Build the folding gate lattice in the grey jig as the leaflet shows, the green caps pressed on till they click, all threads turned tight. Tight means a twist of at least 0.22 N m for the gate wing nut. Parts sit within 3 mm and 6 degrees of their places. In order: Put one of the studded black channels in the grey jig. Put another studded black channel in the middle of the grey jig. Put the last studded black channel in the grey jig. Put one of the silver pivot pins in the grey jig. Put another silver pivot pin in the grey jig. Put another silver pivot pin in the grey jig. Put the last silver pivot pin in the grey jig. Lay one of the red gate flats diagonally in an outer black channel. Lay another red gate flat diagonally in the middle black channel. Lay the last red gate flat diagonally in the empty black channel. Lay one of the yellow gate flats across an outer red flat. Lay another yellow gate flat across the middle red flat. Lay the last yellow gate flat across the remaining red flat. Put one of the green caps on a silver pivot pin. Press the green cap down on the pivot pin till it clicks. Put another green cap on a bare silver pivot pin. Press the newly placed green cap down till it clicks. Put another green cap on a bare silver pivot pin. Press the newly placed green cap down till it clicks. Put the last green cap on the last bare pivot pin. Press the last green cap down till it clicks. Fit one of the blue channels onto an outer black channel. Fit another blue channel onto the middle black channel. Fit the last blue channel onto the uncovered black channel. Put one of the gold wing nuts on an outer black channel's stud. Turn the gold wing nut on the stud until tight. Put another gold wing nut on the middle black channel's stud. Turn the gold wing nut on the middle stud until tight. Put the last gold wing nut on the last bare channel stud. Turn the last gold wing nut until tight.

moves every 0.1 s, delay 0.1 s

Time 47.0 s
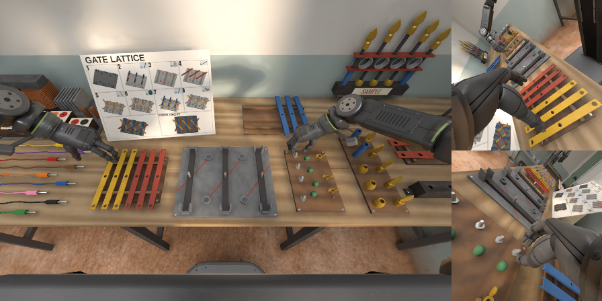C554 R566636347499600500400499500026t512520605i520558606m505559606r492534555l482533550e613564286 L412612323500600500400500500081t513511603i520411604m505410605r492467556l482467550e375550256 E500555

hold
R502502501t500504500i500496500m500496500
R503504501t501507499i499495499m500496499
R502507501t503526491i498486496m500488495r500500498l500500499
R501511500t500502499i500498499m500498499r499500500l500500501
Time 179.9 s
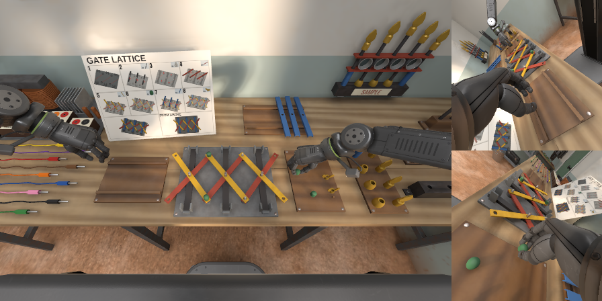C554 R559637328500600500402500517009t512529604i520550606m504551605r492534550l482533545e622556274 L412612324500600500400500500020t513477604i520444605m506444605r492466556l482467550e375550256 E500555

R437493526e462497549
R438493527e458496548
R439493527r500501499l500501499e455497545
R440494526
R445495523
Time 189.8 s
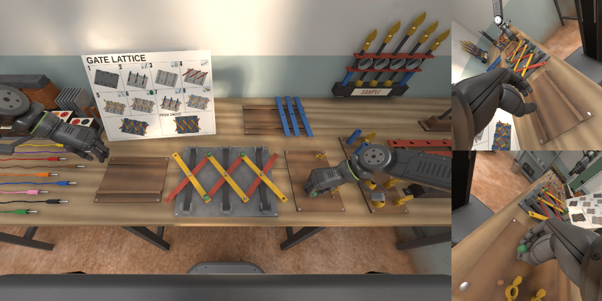C554 R573644311500600500400500501012t513525605i520551606m505550606r491533555l482533550e627557263 L412612324500600500400500500020t513477604i520444605m506444605r492466556l482467550e375550256 E500555

R495490499t501511497i500496499m500497499
R487481498t501509498i500495499l501500498
R470478497i499494498m499496498r500500498l501501498
R454480495r500500498e494492518
R441485494t501509497r500500498l500500498
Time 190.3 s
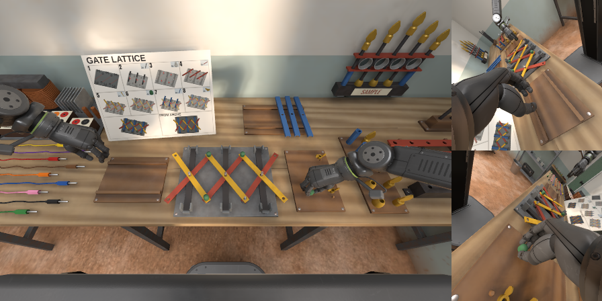C554 R569641311500600500400500501010t512528604i521551606m505551605r491533552l483533547e627556262 L412612324500600500400500500020t513477604i520444605m506444605r492466556l482467550e375550256 E500555

R435488494r500500498l500500498
R432491493t501511497i499494498m500496499r500500498e480502540
R431491492t502512497i499493498r500501498l500501498
R431492492r500501498
R432492492m500495498
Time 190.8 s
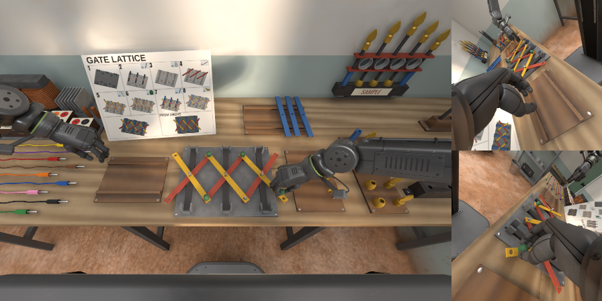C554 R542636309501600500400501501010t512528604i520550606m505551605r492534549l482534544e621555276 L412612324500600500400500500020t513477604i520444605m506444605r492466556l482467550e375550256 E500555

R438494492t501511496r500501499l500501499
R446497493
R458502495
R471506496
R483506497r500501499
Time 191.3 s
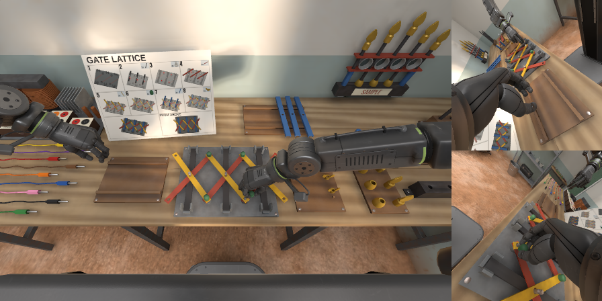C554 R522634307501600500400501501009t512529604i521550606m505551605r492535548l482535543e609557292 L412612324500600500400500500020t513477604i520444605m506444605r492466556l482467550e375550256 E500555

hold
hold
hold
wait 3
R502500499
hold
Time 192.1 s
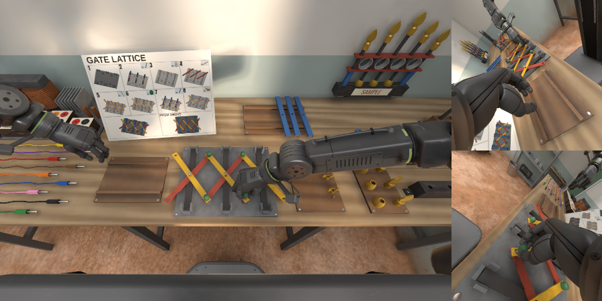C554 R517636306500600500400500501009t512529604i521550606m505551605r492536547l482535543e606559295 L412612324500600500400500500020t513477604i520444605m506444605r492466556l482467550e375550256 E500555

hold
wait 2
R501502499
R501505498
R501508498e497500503
R501509498e498502502
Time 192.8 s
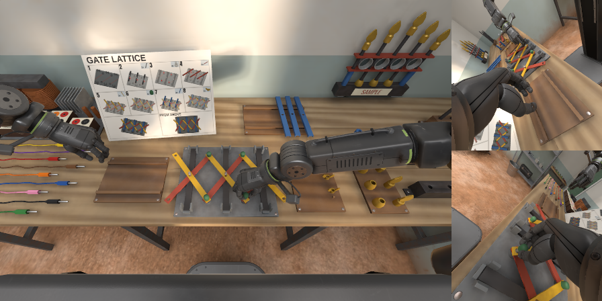C554 R518637306500600500400500501009t512529604i521550606m505551605r492536547l482535543e606559295 L412612324500600500400500500020t513477604i520444605m506444605r492466556l482467550e375550256 E500555

hold
hold
R501501499
hold
hold
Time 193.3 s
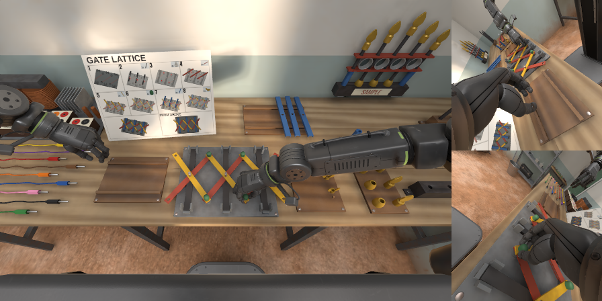C554 R518639306500600500400500501009t512529604i521550606m505551605r492536547l482535543e605560295 L412612324500600500400500500020t513477604i520444605m506444605r492466556l482467550e375550256 E500555

R500502499t501508498i498494498m500495498
R500503499t500503499i499498499m500498499
Rt500499500i500501500m500501500
Rt500499500m500502500
R500495499t500499500i500502500m500503500
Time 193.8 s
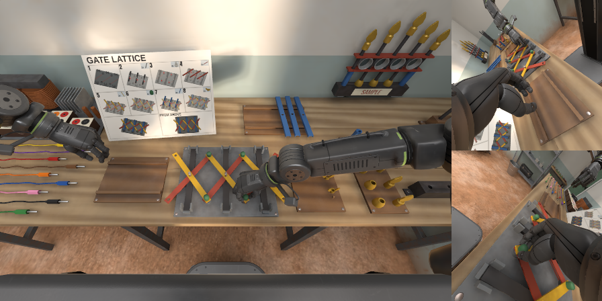C554 R518640306500600500400500501011t512527604i520551606m505551605r492536547l482535543e605560295 L412612324500600500400500500020t513477604i520444605m506444605r492466556l482467550e375550256 E500555

R499489499t500498500i500503500m500503500
R495485499t500496500i500505500m500504500
R491486499i500503500m500502500
R488491499t500498500i500503500r500499502l500499502
R488497499i500501500r500498505l500499503
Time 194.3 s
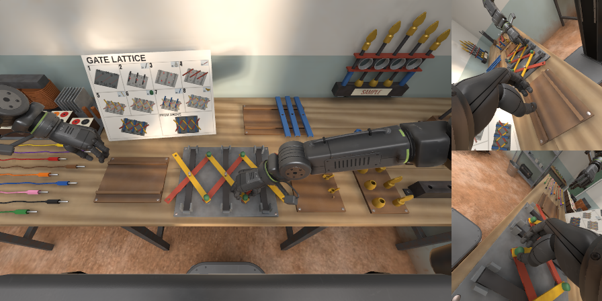C554 R516636306500600500400500501020t512523604i520556606m505556605r492536547l482535543e605559296 L412612324500600500400500500020t513477604i520444605m506444605r492466556l482467550e375550256 E500555

R491504499t501500500r500500504l501498503
R495509499r500500503l501499504
R498510498r500500502
R499513498l500500503
R500514499r500500502
